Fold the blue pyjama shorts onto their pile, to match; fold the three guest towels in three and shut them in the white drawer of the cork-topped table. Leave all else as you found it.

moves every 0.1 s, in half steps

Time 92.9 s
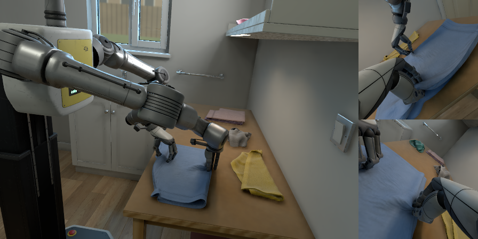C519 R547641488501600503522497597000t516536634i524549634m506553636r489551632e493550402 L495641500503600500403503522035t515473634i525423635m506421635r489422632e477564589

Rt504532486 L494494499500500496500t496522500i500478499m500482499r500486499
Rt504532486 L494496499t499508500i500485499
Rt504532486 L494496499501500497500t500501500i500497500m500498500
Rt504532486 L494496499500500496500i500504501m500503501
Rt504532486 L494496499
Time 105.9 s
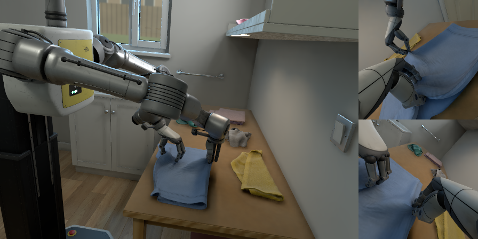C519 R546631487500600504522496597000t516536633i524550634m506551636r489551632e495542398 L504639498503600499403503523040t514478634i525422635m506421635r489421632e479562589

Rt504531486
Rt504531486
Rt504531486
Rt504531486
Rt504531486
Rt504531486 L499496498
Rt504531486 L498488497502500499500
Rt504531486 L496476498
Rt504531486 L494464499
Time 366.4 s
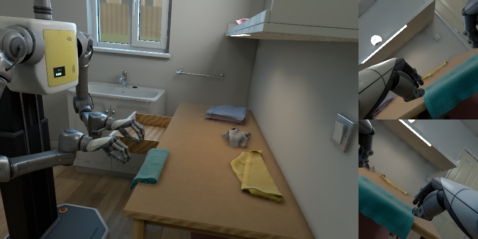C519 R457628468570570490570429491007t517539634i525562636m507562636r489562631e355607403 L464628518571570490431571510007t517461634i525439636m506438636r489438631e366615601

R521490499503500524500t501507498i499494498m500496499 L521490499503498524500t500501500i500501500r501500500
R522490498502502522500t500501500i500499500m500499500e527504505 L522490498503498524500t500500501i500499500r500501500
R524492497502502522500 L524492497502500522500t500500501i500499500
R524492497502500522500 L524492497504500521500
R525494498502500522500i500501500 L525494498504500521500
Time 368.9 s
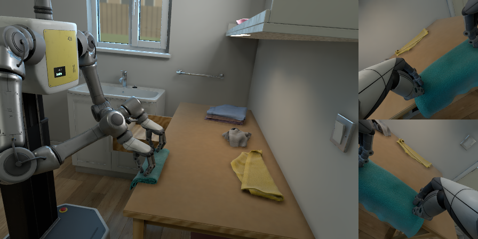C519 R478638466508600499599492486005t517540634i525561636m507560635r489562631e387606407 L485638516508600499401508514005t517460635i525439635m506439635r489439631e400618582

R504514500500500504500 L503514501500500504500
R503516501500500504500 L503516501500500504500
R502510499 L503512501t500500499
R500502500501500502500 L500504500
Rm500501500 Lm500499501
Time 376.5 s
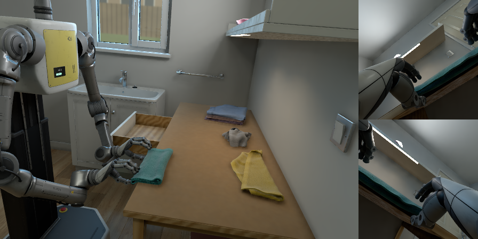C519 R467645466596526486526403497047t513519634i525583635m506583635r489583631e368613415 L474645517596525487475597503048t513481634i525417636m506417636r489416631e389617596

R516492499 L518492498
R511488498 L512490500
R506482499 L506484501
R502476499 L503478501
R500474500 L500474500
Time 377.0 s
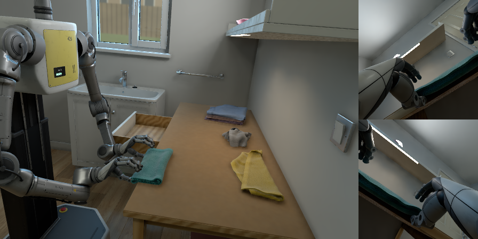C519 R470641466595526486526404496047t513519634i525583635m506583635r489583631e369612414 L477642517596526487475597503048t513481634i525417636m506417636r489416631e391617596

R500474500 L500474500
R500476500 L500474500
R500478500 L501476502500500500500
R504480500 L506480501
R509484499 L509484499
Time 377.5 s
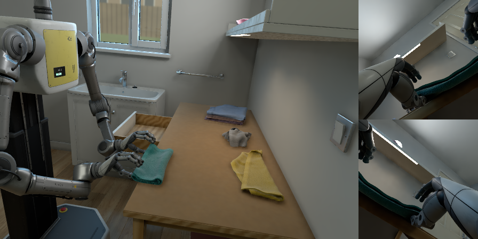C519 R471636466595526486526404496047t513519634i525583635m506583635r489583631e369611411 L478636517596526487474597503048t513481634i525417636m506417636r489416631e391616599

R512488500 L511488498
R512492500 L511492498
R507494500
hold
L498498501
hold
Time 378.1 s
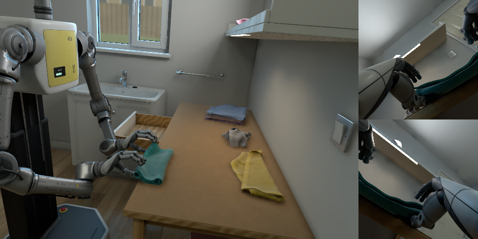C519 R473635466596526486526404497047t513519634i525583635m506583635r489583631e370611411 L480635517596526487474597503048t513481634i525417636m506417636r489416631e392616598

Rt500502500i500499500m500499500r500498500 Lt500498500i500503499m500502499r500502500
R498500501t501505500i500496500m500495500r500495500 L498500501t501495500i500506499m500506499r500505500
R498502501i500496500r500495500 L498502501t501495500m500505500r500505500
R498504501502498499500i500496500m500495500r500495500 L498504501t501496500i500504500m500504500r500505500
R497504499t500503500i500496500m500495500r500495500 L500504500t501496500i500504500m500504500r500505500
R497504499i500496500m500495500r500495500 L500504500m500505500r500505500
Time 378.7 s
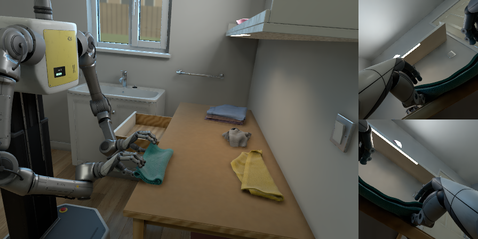C519 R473636465596526487526403496036t514524634i525577635m506576635r489576631e370611411 L480636517596526487474597503035t514475634i525424635m506424635r489424631e392616598

R498506501t500503500i500496500m500495500r500495500 L497504499t501497500i500504500m500504500r500505500
R498506501i500496500m500495500r500495500 L497506499t501496500i500503500m500504500r500505500
R498506501t500503500i500496500m500495500r500495500 L498506501i500504500m500504500r500505500
R498506501t500503500i500496500m500495500r500495500 L498506501t501496500i500504500m500504500r500505500
R498506501t500503500i500496500m500495500r500495500 L498504501t501496500m500504500r500505500
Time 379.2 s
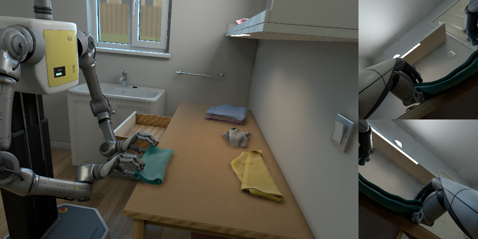C519 R473638465596526487526403496025t515528634i525571635m506568635r489568631e371611412 L480637517596526487474597503023t515470634i525430635m506431635r489432631e393616597

R498504501t500503500i500496500m500495500r500495500 L500504500i500504500m500504500r500505500
R498504501t501503500i500496500m500495500r500495500 L500506500t501496500i500504500m500504500r500505500
R498504501t501504500i500496500m500495500r500495500 Li500504500m500504500r500505500
Rt501504500i500496500m500495500r500495500 L498502501t501496500i500504500m500505500r500505500
R497500499499500498500t501504500i500496500m500495500r500495500 Lt501496500i500504500m500505500r500505500
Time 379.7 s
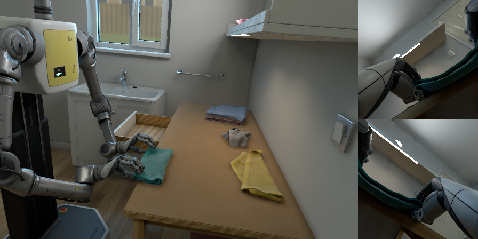C519 R473639466596526487526403496014t516532634i525564635m506560636r489560632e371611412 L480639517596526487474597503012t516465634i525436635m506437635r489440632e393616597

Rt501504500i500495500m500495500r500495500 Lt501496500i500504500m500505500r500505500
Rt501505500i500495500m500494499r500494500 Lt501495500i500505500m500505500r500506500
Rt501506500i500495500m500493499r500495500 Lt501494500i499505500m500506500r500506500
Rt500502500i500494500m500493499 Lt501493500i499506500m500506500
Ri500493499 Lt501497499i499507500m500507499
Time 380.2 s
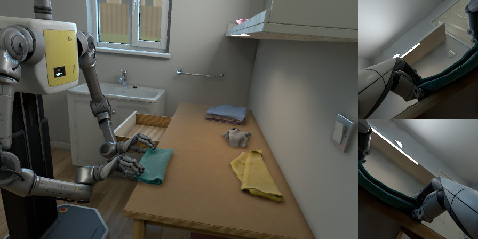C519 R473639465596525487525403496009t515532635i525559636m507556637r489552632e371611412 L480639517596526487474597503007t516464636i525441636m506442637r489448632e393616597

Ri500492498m500497498 Li500508498m500507498
Rt502513497i499494498m499494497 Lt502485496i499507497m500506497
Rt503526492i497488495m499490495 Lt504471491i497510495m499508495
Rt505537485i495482491m499487493 Lt505459484i496515492m499511493
Rt505538484i495481491m499486492 Lt506457481i496517491m499513493
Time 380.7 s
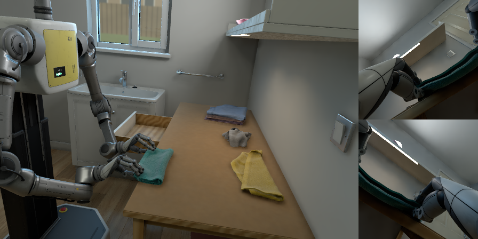C519 R473639465596525487525403496004t516535635i525555635m507556637r489552632e371611412 L480639517596526487474597503003t516464636i523445636m506444637r489449632e393616597

Rt505537484i496482491 Lt506459481i497519490
Rt505536484i497481491m497485492 Lt505460482
Rt505536484i497480491 Lt505461482
Rt505536484 Lt505461482
Rt504536484 Lt505461482
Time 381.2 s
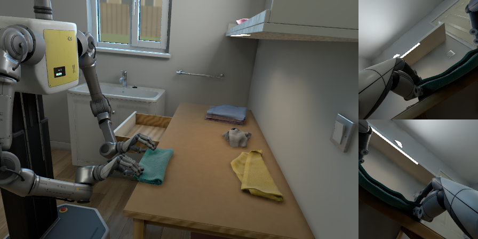C519 R473639465596525487525403496001t516537634i525555636m502554637r489550631e371611412 L480639517596526487474597503002t516462635i525443636m508443637r489449632e393616597

Rt504536484r500501500 Lt505461482
R500496500501500502500t504536484 L498496501t505461482
R503488501500500504500t504536484 L500488500500500504500t505461482
R503476501501500509500t504536484 L503476501501500509500t505461482
R504462500502502515500t504536484 L504464500502500515500t505461482
R507452500503502520500t504536484 L504454500503500520500t505461482
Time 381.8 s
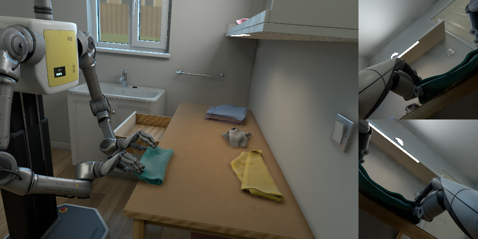C519 R474635465594532487531405495001t516537635i525555636m502554637r488550631e369610410 L481635517594532487468595504002t516462635i525444636m508443637r489449632e391616599

R509448499502500522500t504536484 L507450500504500521500t505461482
R512450500503500524500t504536484 L511448498503500524500t505461482
R514452496504500526500t504536484 L513452499504500526500t505461482
R515452498504500526500t505536484 L513452499504500526500t505461482e467508481
R515452498503500527500t505536484 L514452500503500524500t505461482
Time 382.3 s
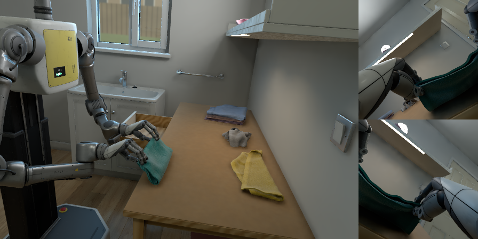C519 R477624465585552488552415493001t516537635i525555636m502554637r488550631e365609407 L484624516584552489448585508002t516462635i525444636m508443637r489449632e384616599

R513454499503500527500t505536484 L515452498502500525500t505461482
R513456499503500524500t505536484e511502507 L513456499503500527500t505461482
R512458500503500524500t505536483e522502505 L512458500504498526500t505461482
R509458499504502526500t505536483e529502505 L510460501504498526500t505461482
R507460500503502527500t505536484 L507462500504500526500t505461482
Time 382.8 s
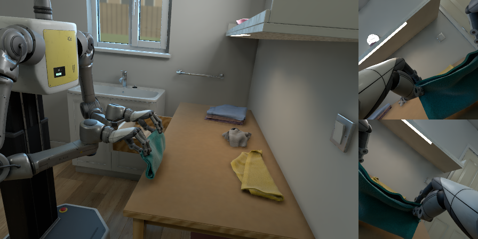C519 R480614464570571491570429490001t516537635i525555636m502554636r488550631e368610408 L487614516570571490430571509002t516462635i525444636m508443637r489449632e382619590

R507462500503500527500t505536484 L506462499504500526500t505461482
R506466501503500527500t505536483 L504466500504500526500t505461482
R503474501504500521500t505536483 L502472499504500521500t505461482e547498480
R501480502502500515500t505536483 L500480500502500515500t505461482e543496494
Rt505536483 Lt505461482e529496498
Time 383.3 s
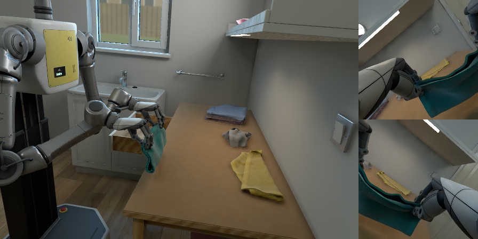C519 R481607464555583493583445489001t516537635i525555636m502554636r488550631e377609409 L488607516555583492418556512002t516462635i525444636m508443637r489449632e392619585

Rt505536483 L498496501t505461482
Rt505536483 Lt505461482
Rt505536483 Lt505461482
Rt505536483 L498498501501500502500t505461482
Rt505536483 Lt505461482 B500502500
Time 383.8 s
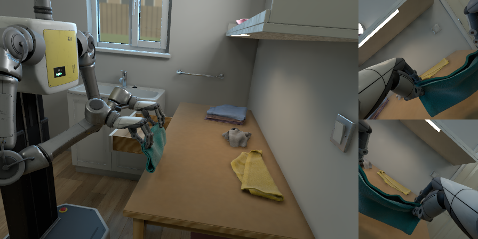C519 R481607464554584493583445489001t516537635i525555636m502554636r488550631e378609409 L488607516554584492417554512002t516462635i525444636m508443637r489449632e393619585

Rt505536483 Lt505461482 B499507500
Rt505536483 Lt505461482 B497514500
Rt505536483 Lt505461482 B496522500
R497496507498500501500t505536483 Lt505461482 B495530499
Rt505536483 Lt505461482 B494538499
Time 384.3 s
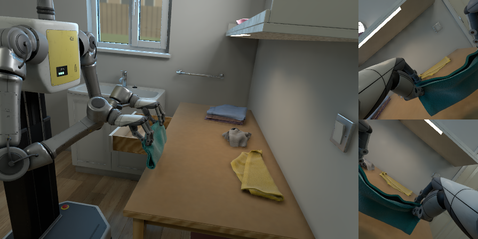C519 R480607472554584493583446489001t516537635i525555636m502554636r488550631e377609418 L487607524554584493417554512002t516462635i525444636m508443637r489449632e393619593

Rt505536483 Lt505461482 B492545499
Rt505536483 Lt505461482 B491551500
Rt505536483 Lt505461482 B490557499
Rt505536483 Lt505461482 B489561499
Rt505536483 Lt505461482 B488566499
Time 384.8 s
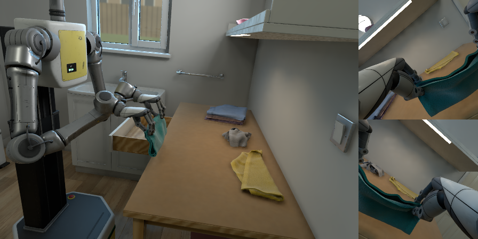C519 R479607499554584493583446488001t516537635i525555636m502554636r488550631e376609445 L487607550554584492417554512002t516462635i525444636m508443637r489449632e392619620

Rt505536483 Lt505461482 B488569500
Rt505536483 Lt505461482 B488572499
Rt505536483 Lt505461482 B487574499
Rt505536483 Lt505461482 B487576499
Rt505536483 Lt505461482 B487576499
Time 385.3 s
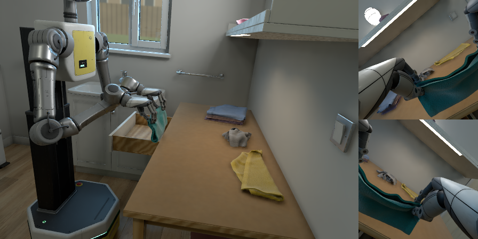C519 R478607536554584492583446488001t516537635i525555636m502554636r488550631e375609482 L486607588554584492417554512002t516462635i525444636m508443637r489449632e391619657

Rt505536483 Lt505461482 B487575499
Rt505536483 Lt505461482 B487572499
Rt505536483 Lt505461482 B487570499
R497498499t505536483 Lt505461482 B488567499
Rt505536483 Lt505461482 B489564499
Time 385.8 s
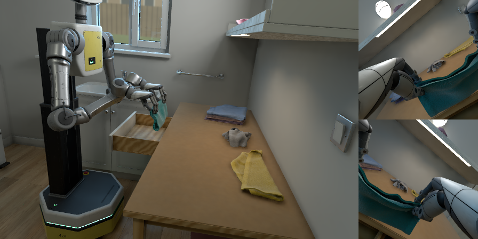C519 R477607573554584492583446488001t516537635i525555636m502554636r488550631e373609519 L484607625554584492417554513002t516462635i525444636m508443637r489449632e391619694

Rt505536483 Lt505461482 B490559499
Rt505536483 Lt505461482 B491553499
Rt505536483 Lt505461482 B492546500
Rt505536483 Lt505461482 B493540500
Rt505536483 Lt505461482 B494533500
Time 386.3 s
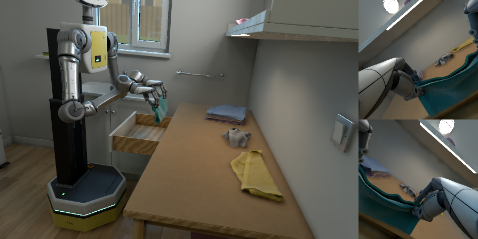C519 R476607600554584492583446488001t516537635i525555636m502554636r488550631e373609546 L484607651553584492417554513002t516462635i525444636m508443637r489449632e390619721

Rt505536483 Lt505461482 B496526499
Rt505536483 Lt505461482 B497518500
Rt505536483 Lt505461482 B498509500
Rt505536483 Lt505461482
Rt505536483 Lt505461482
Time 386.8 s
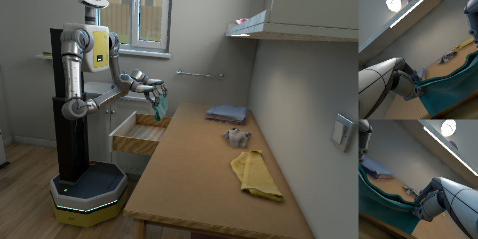C519 R476607608554584492583446488001t516537635i525555636m502554636r488550631e372609554 L484607659553584492417554513002t516462635i525444636m508443637r489449632e390619729

Rt505536483 Lt505461482
Rt505536483 Lt505461482
Rt505536483 Lt505461482
Rt505536483 Lt505461482
Rt505536483 Lt505461482
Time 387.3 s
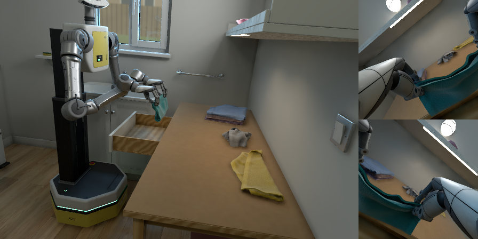C519 R476607608554584492583446488001t516537635i525555636m502554636r488550631e372609554 L484607659553584492417554513002t516462635i525444636m508443637r489449632e390619729

Rt505536483 Lt505461482
Rt505536483 Lt505461482
Rt505536483 Lt505461482
Rt505536483 Lt505461482
Rt505536483 Lt505461482
R498502501t505536483 L498502501t505461482
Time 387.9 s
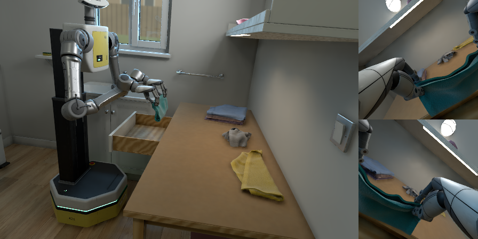C519 R476607608554584492583446488001t516537635i525555636m502554636r488550631e372609554 L484607659553584492417554513002t516462635i525444636m508443637r489449632e390619729

R498512501t505536483 L498512501t505461482
R498522501t505536483 L498524504t505461482
R498532501t505536483 L498534504t505461482
R497538499499500498500t505536483 L499538506499498498500t505461482
R500542500t505536483 L499542506t505461482
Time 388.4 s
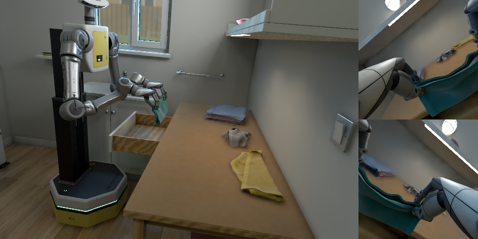C519 R476613607554584492583445488001t516537635i525555636m502554636r488550631e369610554 L484613659554584492417554512002t516462635i525444636m508443637r489449632e386619730

R500542500501498497500t505536483e485500495 L500542504t505461482
R500542500t505536483e487498494 L499542503499500498500t505461482e490498514
R500542500t505536483 L499542503t505461482
R500542500t505536483 L499542503t505461482
R500540500499500498500t505536483 L501540502499500498500t505461482
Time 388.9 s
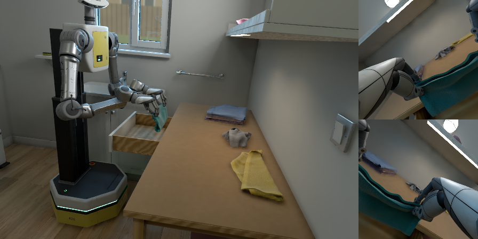C519 R477625607555583492582445488001t516537635i525555636m502554636r488550631e365610555 L484625660555583492418555512002t516462635i525444636m508443637r489449632e382619733

R502540499t505536483 L501540502t505461482
R504540500t505536483 L503542501501500497500t505461482
R507542500501500497500t505536483e499502503 L504542500t505461482
R507540500t505536483 L506540499499500498500t505461482
R509540499501498497500t505536483 L509540499498500497500t505461482e506500501
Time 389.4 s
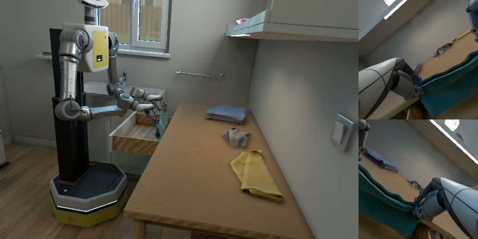C519 R479635607557582492581443488001t516537635i525555636m502554636r488550631e363611556 L486635660556582492419557512002t516462635i525444636m508443637r489449632e380619733

R509540499499500498500t505536483 L510540501t505461482e507500500
R509540499499500498500t505536483 L510540501501500497500t505461482e509500499
R509540499t504536484 L512540500t505461482
R511540498t504536484 L511540498t505461482
R509540499t504536483 L509538499t505461482
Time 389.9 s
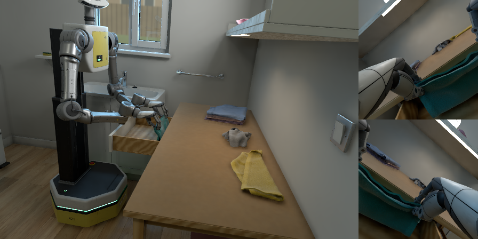C519 R481646606558581492580442489001t516537635i525555636m502554636r488550631e364612559 L489646659558581492420559511002t516462635i525444636m508443637r489449632e382619732

R504538500501500502500t504536483 L503538501499500503500t505461482
R494536501501500506500t504536483 L494538501500500507500t505461482
R483534503501500509500t504536483 L482536502501500509500t505461482
R476534503501500509500t504536483e493500500 L476534503501500509500t505461482
R473532503502500511500t505536483 L473534505502500511500t505461482
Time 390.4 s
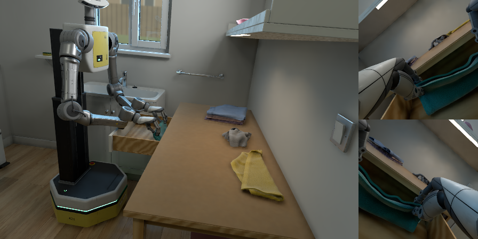C519 R480656607554584493583446488001t516537635i525555636m502554636r488550631e363613560 L487656659554584493417554511002t516462635i525444636m508443637r489449632e380619731

R472532504502500511500t505536483 L473532505500500512500t505461482
R473530505501500513500t505536483 L472530504501500513500t505461482
R471528506501500513500t504536483 L472528504501500513500t505461482e490500504
R468530506501500513500t504536483 L467530504503500512500t505461482
R464534506501500513500t504536483 L465534505504500514500t505461482
